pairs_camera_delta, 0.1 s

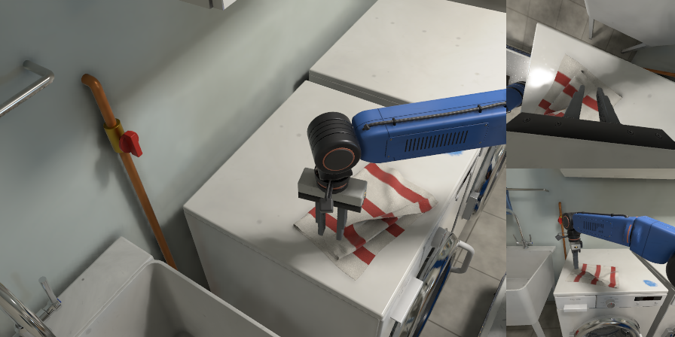R 173 138 1070, 10 68 73, -92 -21 33, 30. Camera 939, -10 -68 -73

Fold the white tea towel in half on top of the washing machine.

position x=+1 y=+5 z=+7 grip=+6
